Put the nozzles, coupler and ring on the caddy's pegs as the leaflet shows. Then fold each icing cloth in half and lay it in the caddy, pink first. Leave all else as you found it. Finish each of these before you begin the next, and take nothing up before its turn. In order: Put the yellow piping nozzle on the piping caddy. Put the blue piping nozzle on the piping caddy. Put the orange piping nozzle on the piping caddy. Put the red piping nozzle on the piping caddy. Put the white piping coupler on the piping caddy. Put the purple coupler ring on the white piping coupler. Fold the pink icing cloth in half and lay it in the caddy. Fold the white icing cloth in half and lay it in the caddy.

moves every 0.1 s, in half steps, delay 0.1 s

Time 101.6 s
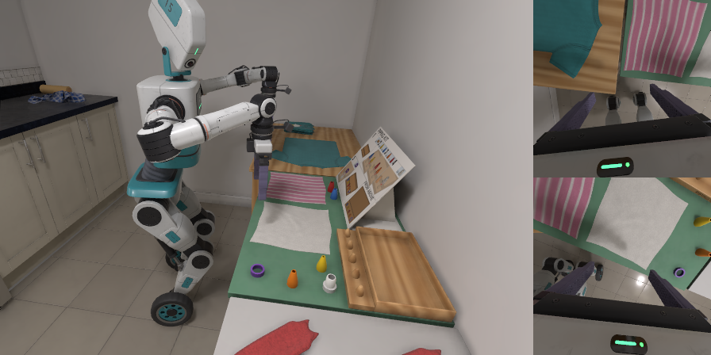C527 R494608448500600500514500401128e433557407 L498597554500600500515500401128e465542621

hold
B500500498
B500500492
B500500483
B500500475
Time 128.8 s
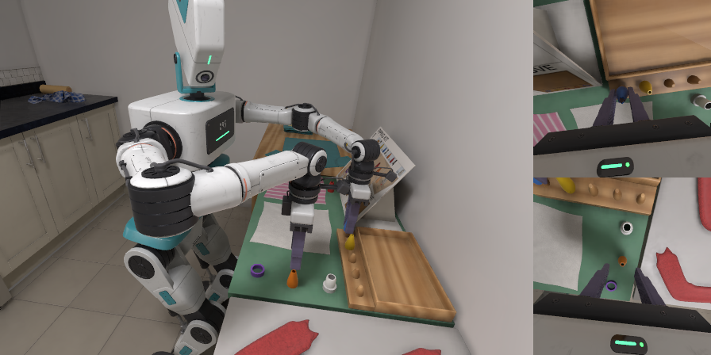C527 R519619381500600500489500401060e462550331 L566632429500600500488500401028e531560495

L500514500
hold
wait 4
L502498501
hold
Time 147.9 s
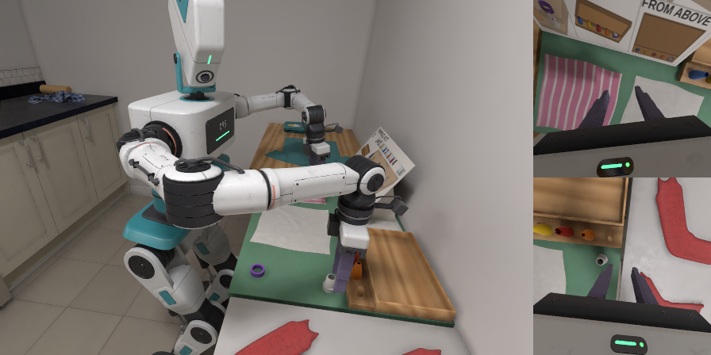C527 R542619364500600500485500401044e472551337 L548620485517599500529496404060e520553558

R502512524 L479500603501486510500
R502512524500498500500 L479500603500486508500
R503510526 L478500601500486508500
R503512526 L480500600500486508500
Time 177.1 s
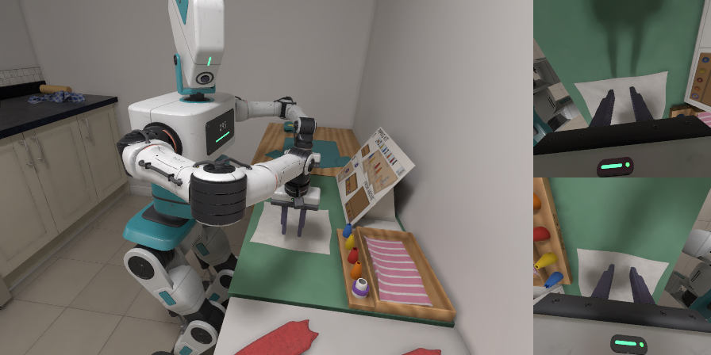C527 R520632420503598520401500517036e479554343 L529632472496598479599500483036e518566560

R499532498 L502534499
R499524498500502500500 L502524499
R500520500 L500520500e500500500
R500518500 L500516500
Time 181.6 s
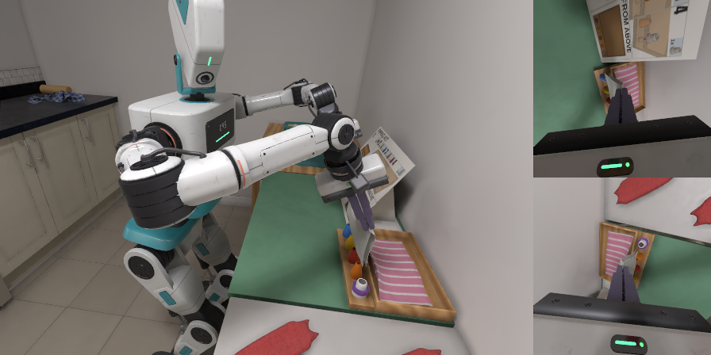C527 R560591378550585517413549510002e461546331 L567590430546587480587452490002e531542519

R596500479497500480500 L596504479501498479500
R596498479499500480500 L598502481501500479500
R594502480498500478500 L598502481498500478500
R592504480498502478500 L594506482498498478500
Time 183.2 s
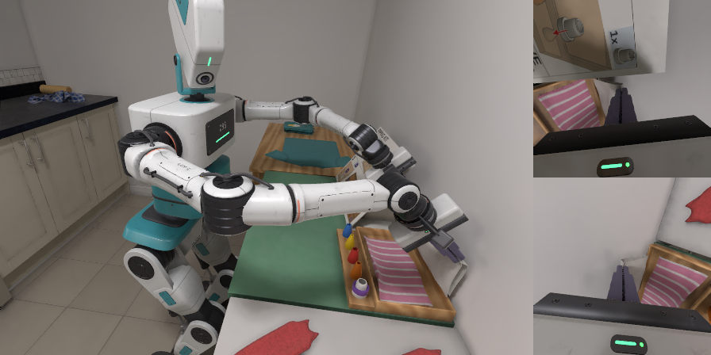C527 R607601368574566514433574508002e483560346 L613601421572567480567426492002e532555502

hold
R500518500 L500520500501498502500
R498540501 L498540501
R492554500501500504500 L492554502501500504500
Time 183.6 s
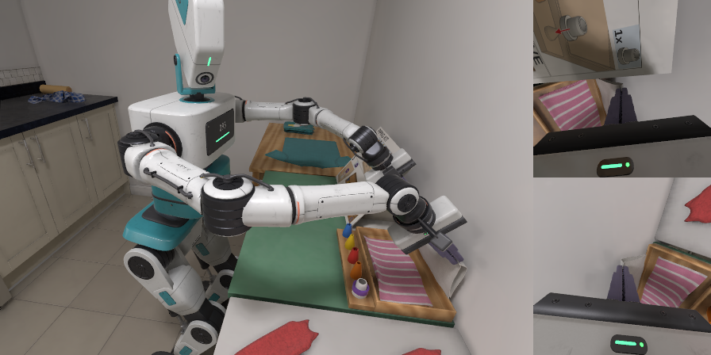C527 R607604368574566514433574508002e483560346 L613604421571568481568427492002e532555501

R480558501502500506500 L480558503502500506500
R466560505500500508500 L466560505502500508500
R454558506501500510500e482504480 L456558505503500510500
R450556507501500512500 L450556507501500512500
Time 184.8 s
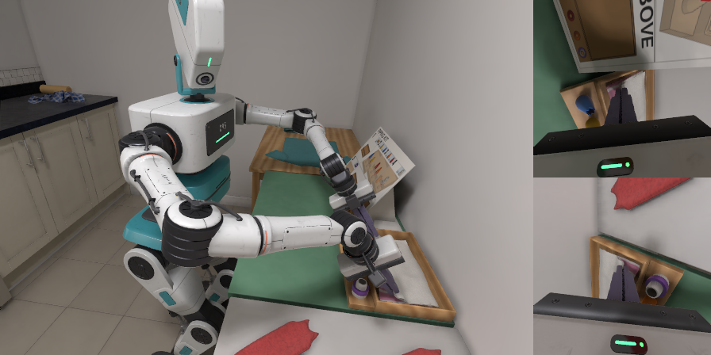C527 R579633371561578515421560510002e470566335 L586633424558580483580441490002e533566508

R494500500 Le500498500
hold
hold
hold
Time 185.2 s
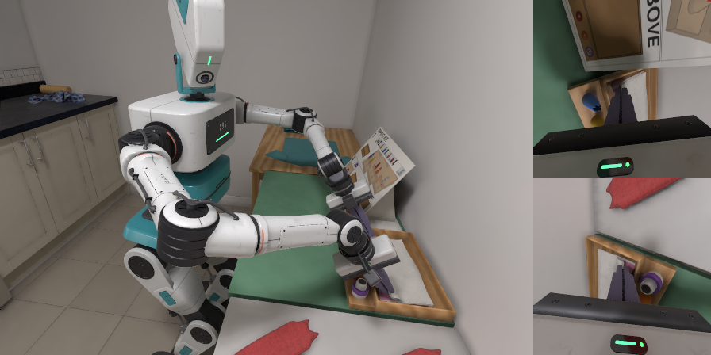C527 R577633372560579515420559510002e468565334 L584633424557581483581442490002e533565509

R500498500500500500513 L500500500500500500513
hold
hold
hold
hold
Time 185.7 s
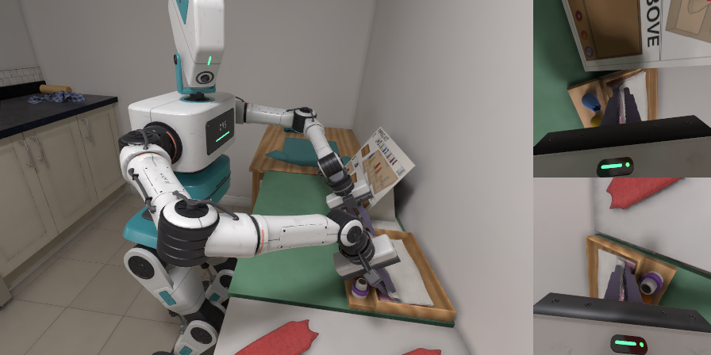C527 R577633372560579515420559510015e468565334 L584633424557581483580441490015e533565509

hold
R498496501501500502500 L498496501
R488484503501498504500 L490484501499500502500
R478470504502498506500 L478468502500500506500
R468456504501500510500 L468456502500500508500
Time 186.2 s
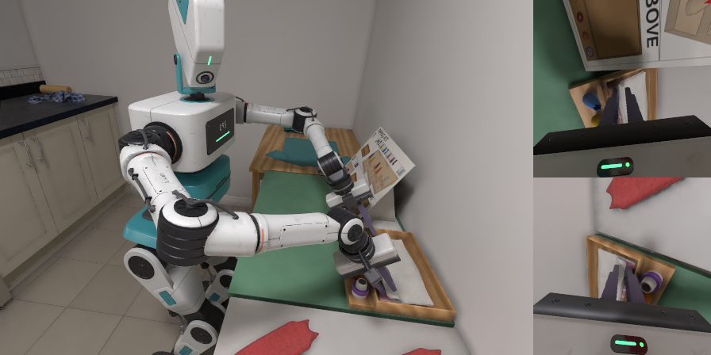C527 R576631372558580516419557509015e467564333 L582631425556581483581443491015e533563510

R462446504502500516500 L459446502501500512500
R454436506503500520500 L453436504501502520500
R444432506502500524540 L446432506500502525540
R436434508503500526540 L436434508498502525540
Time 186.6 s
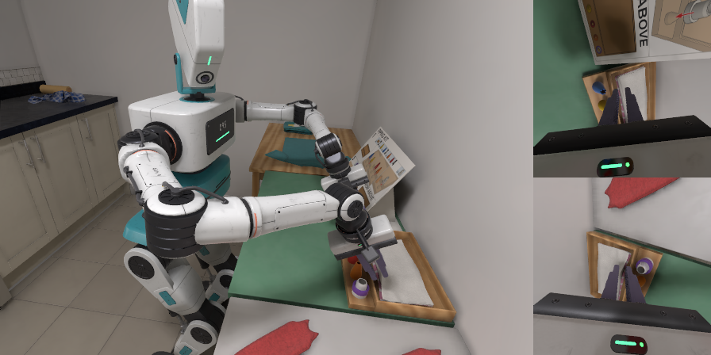C527 R568620373550585517413549510015e465558332 L574620425547586483586451490015e533558511

R432440509503500526540 L430440508496502526540
R430450508500500523540 L432450507494502524540
R436460506501500518540 L438462508493504520520
R452472506502502514538 L452474506495504514500
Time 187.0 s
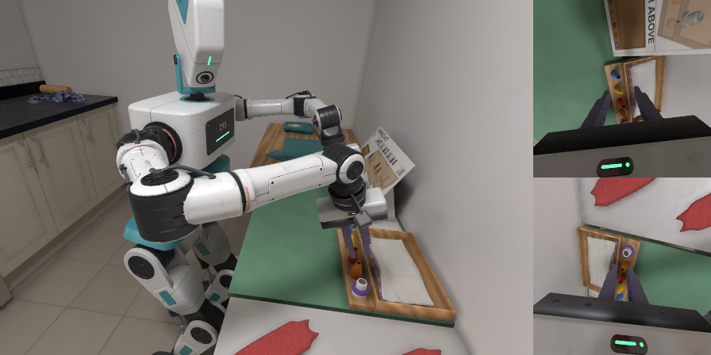C527 R553606375534592518406533511032e462551331 L559606427530593479594467489055e533552515

R470484506501500510500 L470484504496502509500
R486494502 L485494500
hold
L500500500
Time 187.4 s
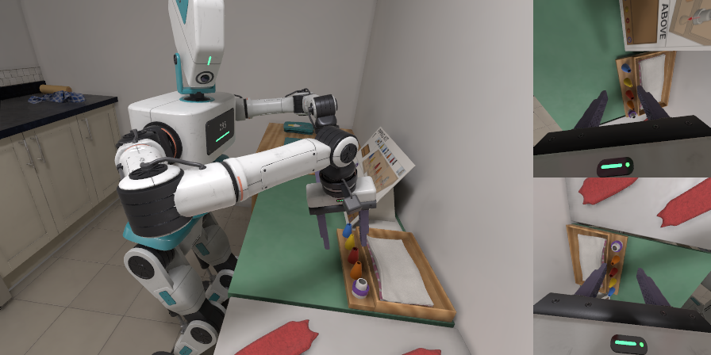C527 R545602376527594518404526511070e460549330 L552602428523594476596474489070e533551518

hold
hold
hold
hold
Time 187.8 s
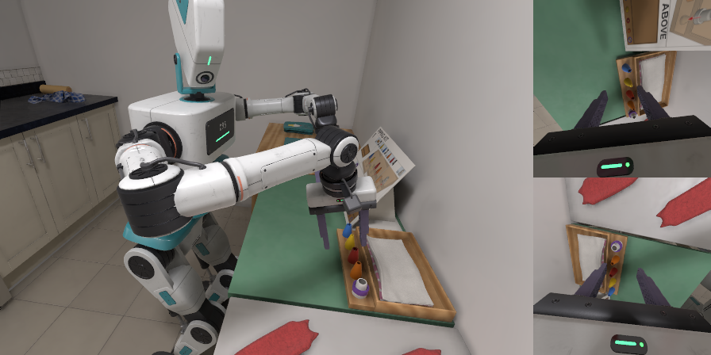C527 R545602375527594518404526511070e460549330 L552602428523594476596474488070e533551518

hold
hold
hold
hold
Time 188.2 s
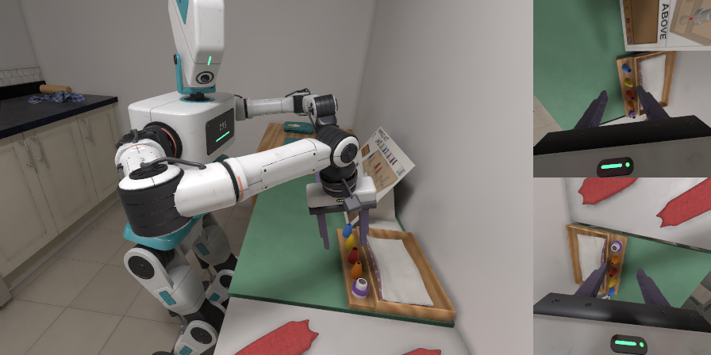C527 R545602375527594518404526511070e460549330 L552602428523594476596474488070e533551518

done
